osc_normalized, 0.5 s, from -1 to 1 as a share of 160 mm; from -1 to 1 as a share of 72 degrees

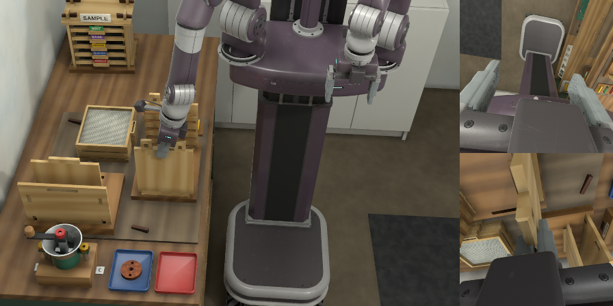R 299 -388 199, 0 -24 -97, 100 1 0, 9. L 273 86 413, 0 0 -100, 0 -100 0, 94. Base. Camera 1491 -186 1457, -69 -1 -72, -5 100 3

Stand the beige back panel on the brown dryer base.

[-0.001, -0.001, -0.008, 0.000, -0.002, 0.001, 0.29, -0.001, 0.002, 0.000, 0.000, 0.000, 0.000, -1.00, 0.000, 0.000, 0.000]
